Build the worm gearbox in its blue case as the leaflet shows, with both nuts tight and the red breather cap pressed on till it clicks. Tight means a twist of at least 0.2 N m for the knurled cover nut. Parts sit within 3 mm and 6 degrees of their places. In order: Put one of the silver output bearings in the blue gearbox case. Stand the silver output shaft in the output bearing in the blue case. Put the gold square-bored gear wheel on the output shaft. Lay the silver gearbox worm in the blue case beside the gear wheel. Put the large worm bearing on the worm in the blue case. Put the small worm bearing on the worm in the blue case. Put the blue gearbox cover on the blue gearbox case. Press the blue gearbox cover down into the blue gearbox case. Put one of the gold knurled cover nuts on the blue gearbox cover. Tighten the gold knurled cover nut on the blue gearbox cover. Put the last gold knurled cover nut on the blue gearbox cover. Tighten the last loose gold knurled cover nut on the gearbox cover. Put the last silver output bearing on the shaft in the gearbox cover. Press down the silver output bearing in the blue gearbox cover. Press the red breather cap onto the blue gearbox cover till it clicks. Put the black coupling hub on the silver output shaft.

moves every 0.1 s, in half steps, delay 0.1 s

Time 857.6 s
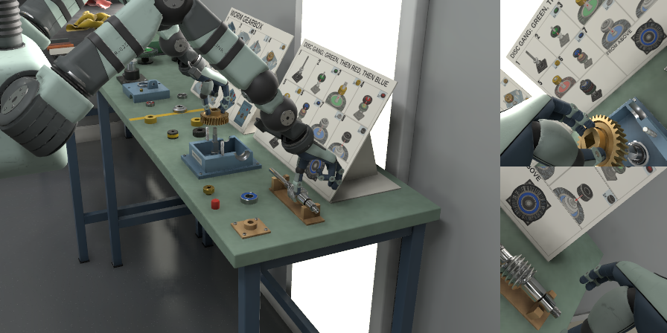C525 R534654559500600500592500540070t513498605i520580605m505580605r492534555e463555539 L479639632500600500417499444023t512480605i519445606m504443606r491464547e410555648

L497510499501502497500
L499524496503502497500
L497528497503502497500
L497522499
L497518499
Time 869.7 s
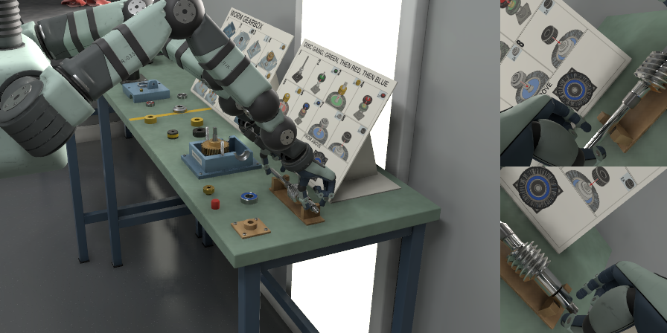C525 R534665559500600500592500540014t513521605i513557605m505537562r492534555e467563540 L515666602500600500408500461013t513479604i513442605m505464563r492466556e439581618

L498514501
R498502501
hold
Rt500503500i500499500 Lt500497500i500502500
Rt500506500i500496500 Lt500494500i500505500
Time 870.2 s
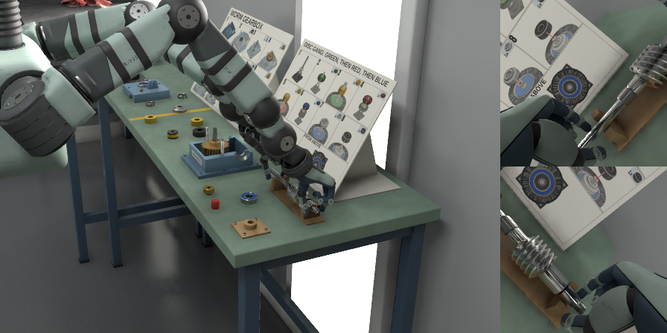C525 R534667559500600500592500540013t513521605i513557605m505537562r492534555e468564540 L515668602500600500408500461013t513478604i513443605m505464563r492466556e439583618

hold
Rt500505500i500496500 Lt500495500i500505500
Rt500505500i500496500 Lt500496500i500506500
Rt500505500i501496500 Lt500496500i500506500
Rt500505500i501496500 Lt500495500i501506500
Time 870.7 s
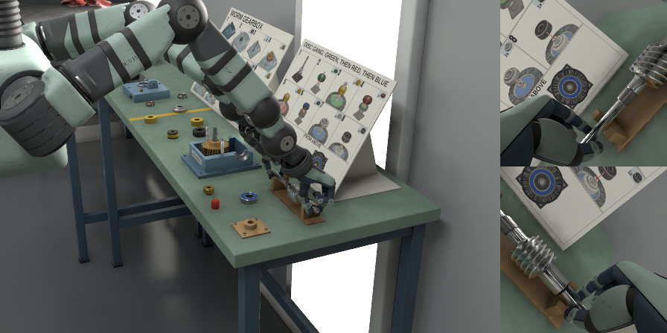C525 R534667559500600500592500540003t513529605i513551605m505537562r492534555e468564540 L515668602500600500408500461002t513471605i513451606m505464563r492466556e439583618

Rt500500499i500496500 Lt499500500i501506500
Rt500502499i500499499 Lt500496498i501505498m500500499r500500499
Rt501507498i501495498m500500499r500500499 Lt500492497i501509496m500500498r500500498
Rt501512497i501492497m500500497r500500497 Lt501487496i502511495m500500497r500500497
Lm500500497
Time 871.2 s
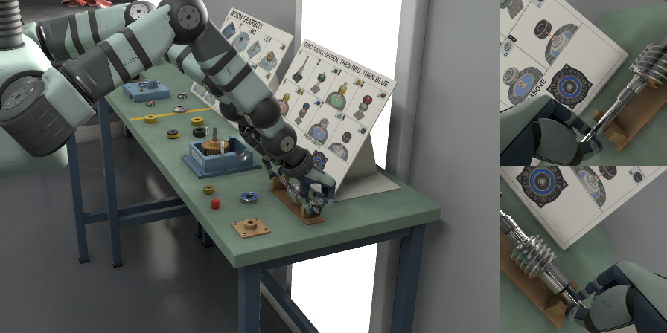C525 R534667559500600500592501540000t513531604i514549605m505537561r492534554e468564540 L515668602500600500408499461000t513470604i514454605m505463561r492466554e439583618

Rt501508497i501495498m500500497 Lm500500497r500500498
Rt500504498i500497499m500500497r500500498 Lm500500497r500500498
Rr500500498 Li501511496r500500498
Rm500500498 Lm500500497r500500498
Rt501505499r500501499
Lt502490496m500500498r500500498
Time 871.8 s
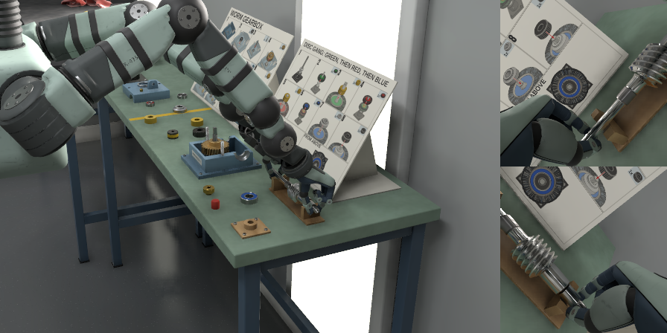C525 R534667559500600500592500540000t512530604i513549605m505537557r492534551e468564540 L515668602500600500408500461000t513469604i513453605m505463556r492466551e439583618

Lm500500498r500499498
R496496501
R496494501 L496496500
Li502510496m500499498r500499498
hold
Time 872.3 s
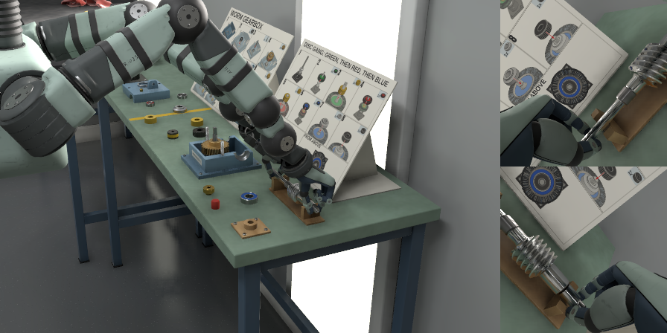C525 R534667559500600500592500540000t513531604i513549605m505537556r492535550e468564540 L515668602500600500408500461000t513469604i514454605m505463554r492465548e439582618

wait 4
Rt500502499i500498499
Rt501500500i500499500
Rt500499500i500501500
hold
Rt500499500i500501500
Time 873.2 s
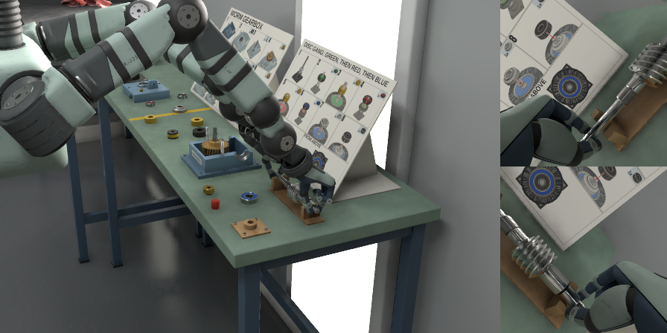C525 R534666559500600500592500540002t512529605i513551605m505537556r492535550e468564540 L515668602500600500408500461000t513469604i514454605m505462552r492464547e439582618

R496498500i500501500
Rt501497500i500503500
hold
Rt500498500
Rt500498500m500500502r500500502
R497500499m500501503r500499503
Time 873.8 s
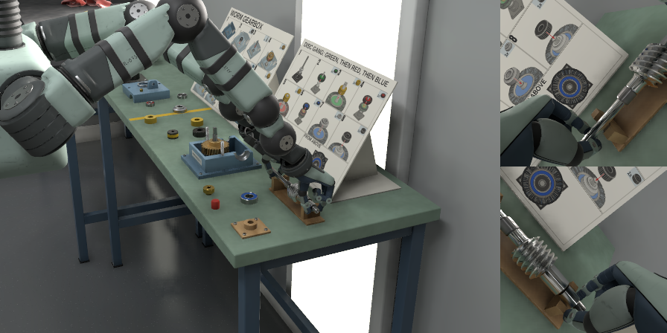C525 R534666559500600500592500540007t513525605i513554605m505537557r492535551e468564541 L515668602500600500408500461000t513469604i514454605m505462552r492464547e439582618

R497502499m500501503r500499504
R498502501t500505500i500497500m500500504r500499504
R498500501t500506500i500496500
Ri500496500r500500501
Rt500505500i500495500
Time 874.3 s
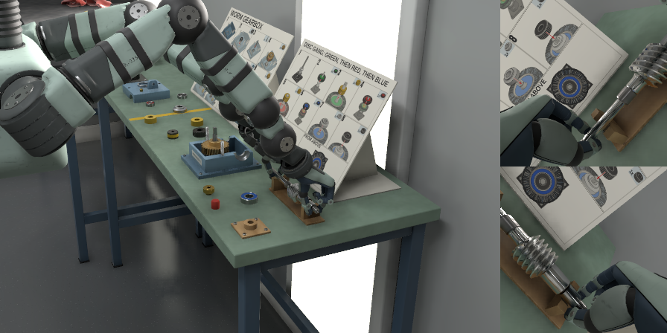C525 R534667559500600500592500540002t513529605i513551605m505537562r492533556e468564541 L515668602500600500408500461000t513469604i514454605m505462552r492464547e439582618

Rt500501500i500495500
hold
Rt501505498i501496498
Rt501507498i501496498m500500498r500500498
Rm500500497
Rt501507498i501495499r500500497
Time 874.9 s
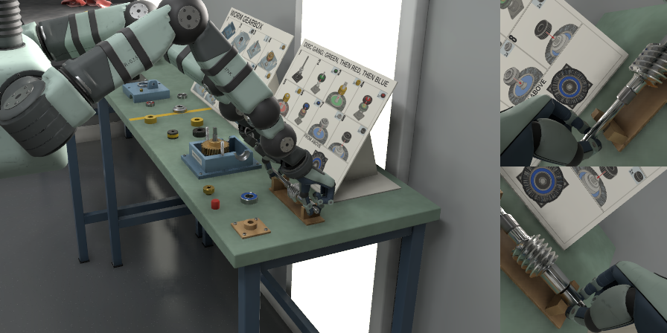C525 R534667559500600500592500540000t513531604i514548605m505537561r492534555e468564541 L515668602500600500408500461000t513469604i514454605m505462552r492464547e439582618

Rm500500497
Rr500500498
hold
R496494501 L496494501
R496488501m500500499r500501499 L496488501t503489496
R496484501 L496484500
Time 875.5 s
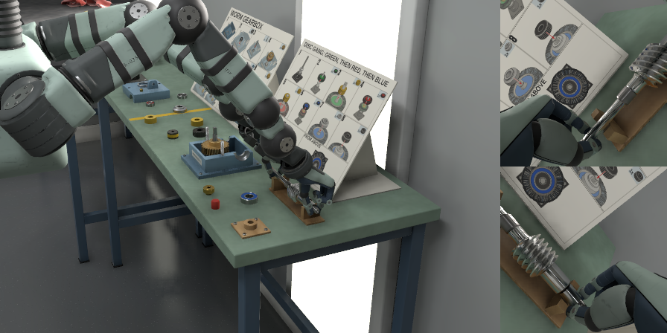C525 R534667559500600500592500540000t513532604i514548606m505537557r492534551e468564540 L515667602500600500408500461000t513469604i514454605m505462552r492464547e439582618

R496482501 L496482500
R496484501i501494498r500501499 L496484500
Rt501507498i501493497m500500499
Rt501509498i501492497m500500498r500501498 L498496501
Rt501510497i501491497
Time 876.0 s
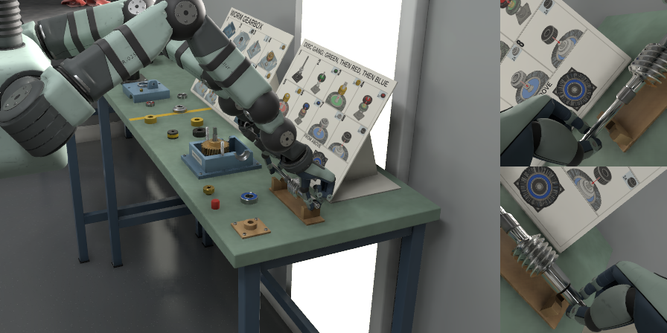C525 R534664559500600500592500540000t513532604i514548605m506537556r492535550e467562540 L514665602500600500408500461000t514469604i514454605m505462552r492464547e438580618

Rt501511496i501490496m500500498r500500498
R496478500t502511496i502488496m500501498 L496480500
R496448500r499501498 L496448500
R496422501 L496422500
R496410501 L494412500
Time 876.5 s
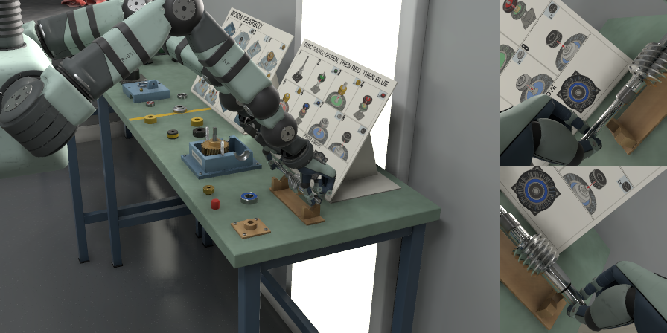C525 R534658559500600500592500540000t513533604i513548605m506538553r491536547e463556539 L515658602500600500408500461000t514469604i514454605m505462552r492464547e436574618

R488416513 L487418511
R476432533 L478434532e476464533
R465456554 L465456554500500500500e472472556
R459478570e473490524 L457478571t501491497
R453494577e482494515 L453492577
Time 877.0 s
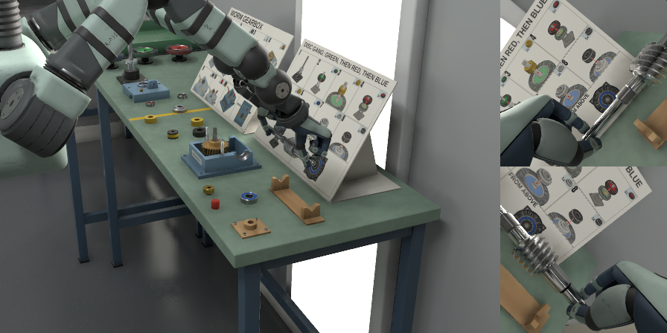C525 R529641567500600500592500540000t513533604i514548605m506538553r491537547e453548542 L510641610500600500408500461000t514468604i514454605m505462552r492464547e429564629

R452498575e491496506 L452498575
R453496572e494500507 L453498572
R453494572502498499500e495504510 L453498572
R451496573e497508514 L452496575
R451496573e499512520 L452496575
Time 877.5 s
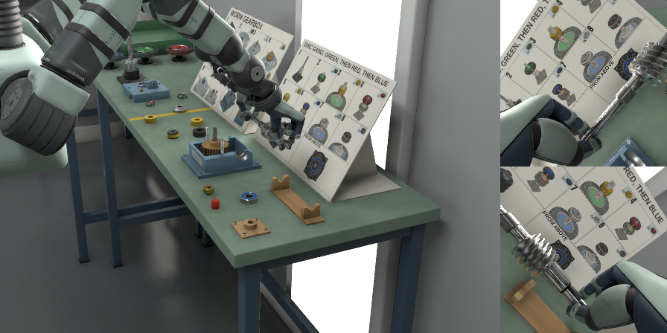C525 R517641588500600500592500540000t513533604i514548605m506538553r491537547e450547544 L497641630500600500408500461000t514468604i514454605m505462552r492464547e417561647

R452496575e504516520 L452498575
R454496574499500498500e508522520 L453498572
R453498572e508526525 L453498572
R454496569e508530527 L455496571
R457506566e514538529 L457506566
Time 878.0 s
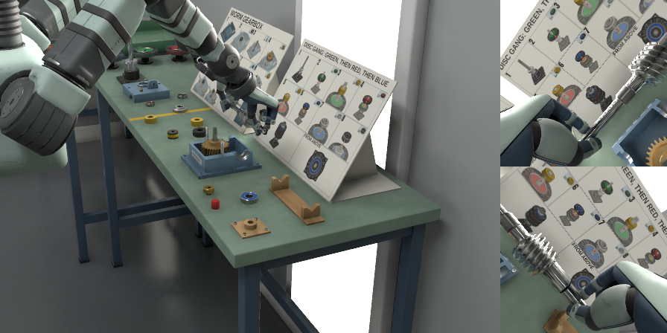C525 R505641608500600500592500540000t513533604i514548605m506538553r491537547e450552550 L485641651500600500408500461000t514468604i514454605m505462552r492464547e401562661

R461526558e519548533 L461524558
R472546539e524554529 L473544541
R489558515e524552523 L487560516
R497548499 L497550499
R500522494 L500522496502498499500
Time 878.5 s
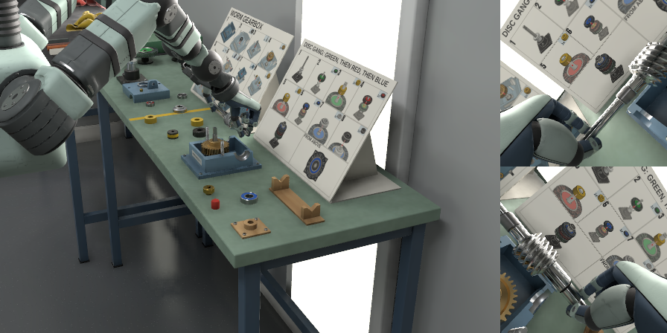C525 R498652620500600500592500540000t513533604i514548605m506538553r491537547e455563556 L478652662500600499408499461000t514468604i514454605m505462552r492464547e397569667

hold
hold
hold
hold
hold
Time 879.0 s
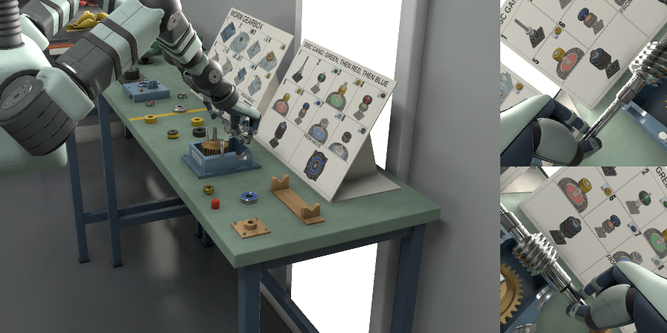C525 R498653620500600500592500540000t513533604i514548605m506538553r491537547e455564556 L478654662500600500408500460000t514468604i514454605m505462552r492464547e397569667

R502498493 L502498493
R502498493 L502496493
hold
hold
hold
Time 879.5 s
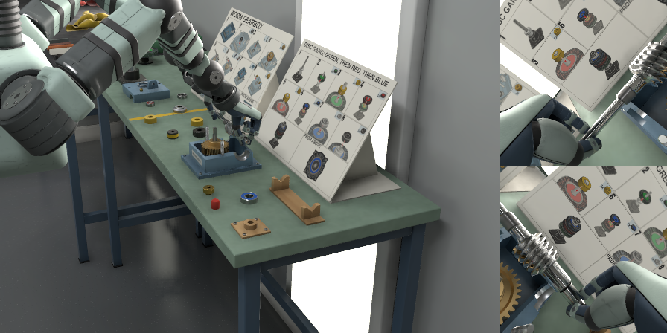C525 R498654619500600500592500540000t513533604i514548605m506538553r491537547e456564556 L478654662500600500408500460000t514468604i514454605m505462552r492464547e398569667

R497516497e513520501 L497516499
R497534497e526538501 L497532499
R497538497e523540504 L497536499
R501528497e514530503 L499526498
R499518496e511522502 L499516496
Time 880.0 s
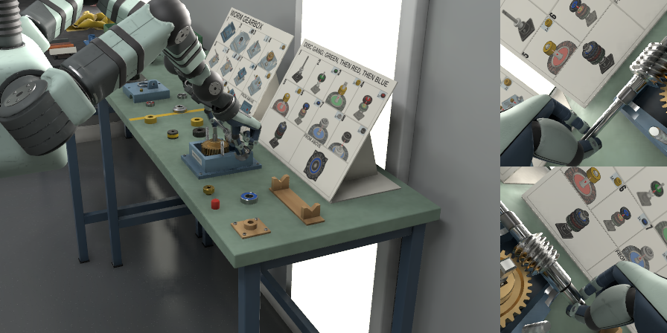C525 R498661619500600500592500540000t513533604i514548605m506538553r491537547e460570556 L478661662500600500408500460000t514468604i514454605m505462552r492464547e399573668

R496510495e511518500 L496510495
R496508495 L497508497
R499510496t500508498i501491497 L499510496t500493498i501507497
R499506498t500502499i500497499 L499506498t500498499i500503499
Rt500499500i500501500 Lt500501500i500499500
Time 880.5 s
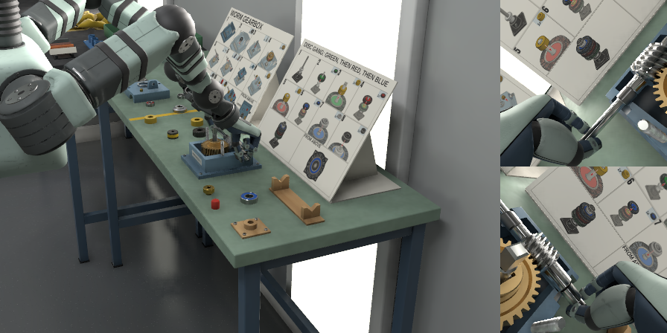C525 R498665619500600500592500540000t513532605i513547605m506538553r491537547e461573557 L478665662500600500408500460000t514469604i514454605m505462552r492464547e401575668

hold
Ri500501500 Li500499500
Rt500499500i500501500 Lt500501500i500499500
Rt500497500i500503500 Lt500503500i500497500
Rt500492500i499507500m500499502r500499502 Lt499508500i499492500m500501502r500501502
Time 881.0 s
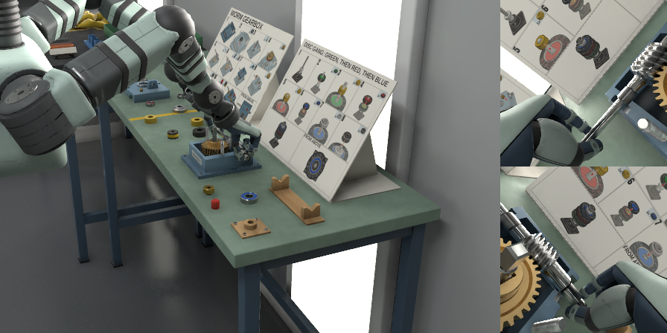C525 R498665619500600500592500540002t513530605i513550605m506538553r491537547e461573557 L478665662500600500408500460003t514472604i514451605m505462552r492464547e401575668

Rt500491500i499508500m500500503r500499504 Lt499509500i499490499m500501504r500502505
Rm500499506r500499504 Lt499506500i499493500m500501507r500502506
Rm500500504r501499505 Lt499502500i499497500m500501506r500501505
Rm500499505r501499504 Lm500500505r500500504
Rr500499504 Lm500500502
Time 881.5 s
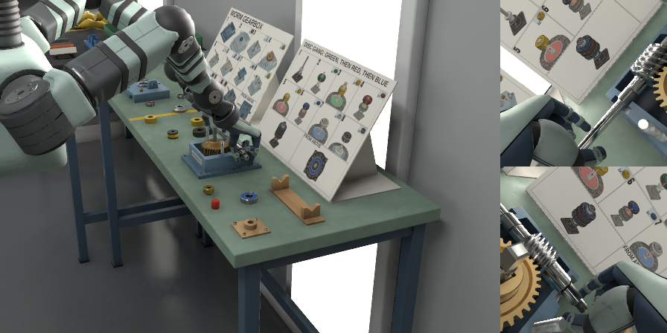C525 R498665619500600500592500540014t513521605i512558606m506537559r492535553e461573557 L478664662500600500408500460014t513479604i513442605m505464560r492466554e401575668

Lm500500502
Rm500500502 Lm500500502r500500501
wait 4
R497498497 L497498497
hold
hold
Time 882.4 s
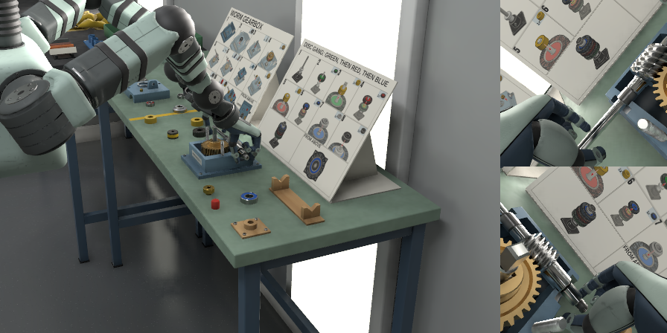C525 R498665619500600500592500540014t513521605i512558606m506536563r491534555e461573557 L478664662500600500408500460014t513479604i513442605m505464562r492466555e400575668

L499498496
hold
R499492496 L499492496
R499464496 L499466496
R499432496 L497436499
R498406494 L497412497
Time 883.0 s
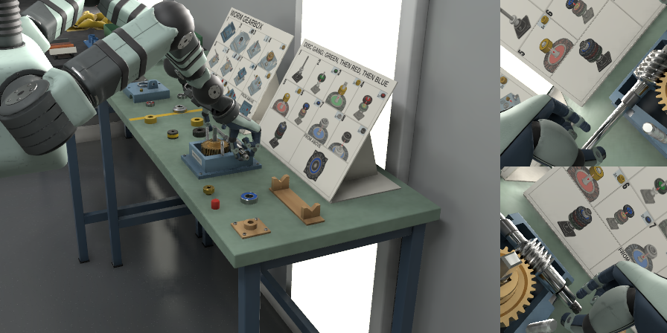C525 R498657619500600500592500540014t513521605i512558606m506536563r491534555e460568555 L478658662500600500408500460014t513479604i513442605m505464562r492466555e398571667

R499402486497500499500t500499500i500501500 L494404496500502500500
R500432457487498494500t500495500i500504500 L486422491500512500500
R502472428477500490500t500492500i500508500 L476448488500522500500
R503512415471500488500t500490500i500510500 L469468486500530500500
R504538411470500488500t500489500i500511500 L466478483500532500500
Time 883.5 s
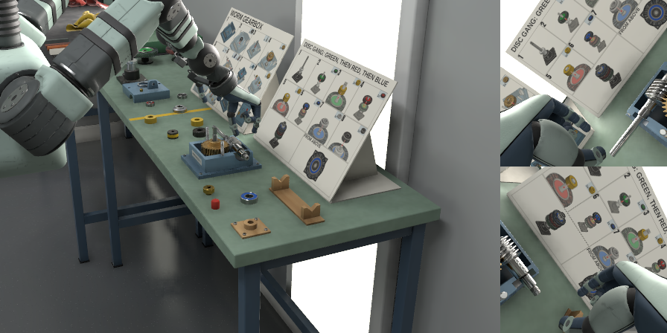C525 R498645606507599486592499540024t513514605i512565606m506537563r491534555e456557550 L473640660501600500403500474014t513479604i513442605m505464562r492466555e387563668

R503554409470500488500 L463482482501534502500
R503556413471500488500 L465482482500534500500
R502548424477500490500 L468486485500528500500e463514515
R501536442482500492500e516528507 L476488488500520500500e474514510
R500520468490500495500e516522502 L486492491500512500500
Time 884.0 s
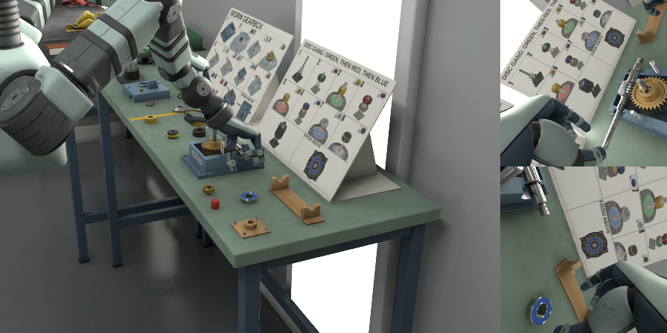C525 R499658585516591463591500540036t513506605i512573606m506537563r491534555e457561552 L465636656501600500400501501014t513479604i513442605m505464562r492466555e376566672

hold
hold
hold
hold
hold
R499524498e512526508
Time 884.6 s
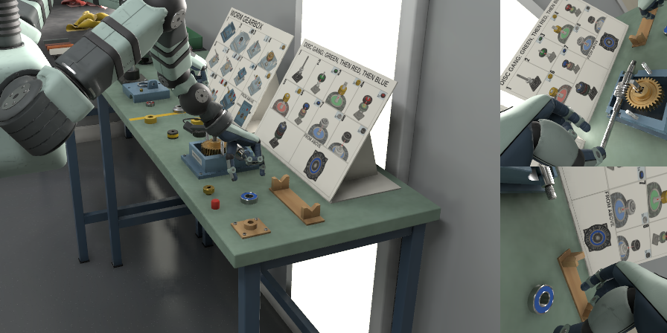C525 R500658583517591462592500540036t513506605i512573606m506537563r491534555e458562552 L464636656500600500400500503014t513479604i513442605m505464562r492466555e375566672

R498548501e526552511
R498550501e522552513
R500540500e511538513
R499532498e505530513
R497526497e504526511 L497498497
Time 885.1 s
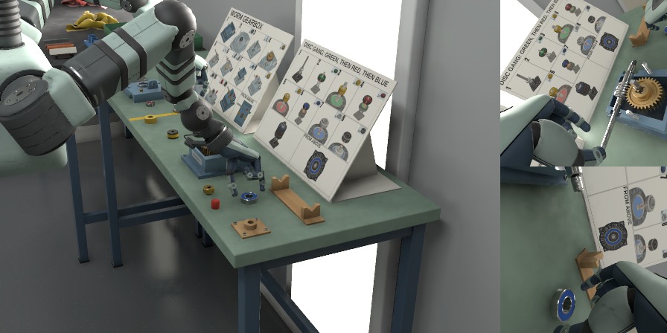C525 R500670584517591461592500540036t513506605i512573606m506537563r491534555e462572555 L465636656500600500400500503014t513479604i513442605m505464562r492466555e375566672

R499516496
hold
hold
Rt500502500
Rt500505500i500496500
Rt500508500i500493500
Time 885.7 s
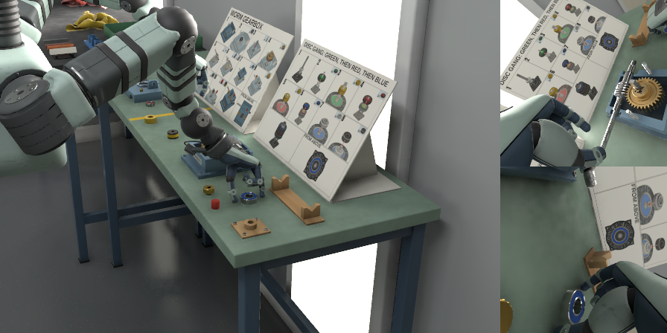C525 R500672584517591462592500540035t513507605i512573606m506537563r491534555e463574555 L464636656500600500400500503014t513479604i513442605m505464562r492466555e375566672

Rt500510500i500490500
Rt500510500i500489500
Rt500504499i501496499m500500499
Rt500507498i501492498m500500498r500500498
Rt501512497i502488497m500500497
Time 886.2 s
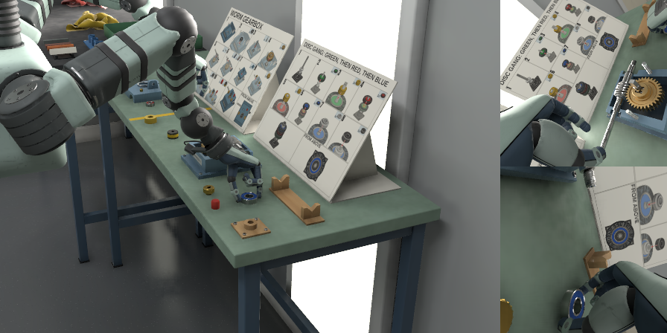C525 R500672584517591462592500540023t513515605i513564605m506537562r491534555e463574555 L464636656500600500400500503014t513479604i513442605m505464562r492466555e375566672

Ri501489498r500500498
Rt501513498i501488498m500500497r500500498
Rr500500498
Rm500500497r500500498
Rr500500498
R499492496 L497500499503498501500t500503500i500498500
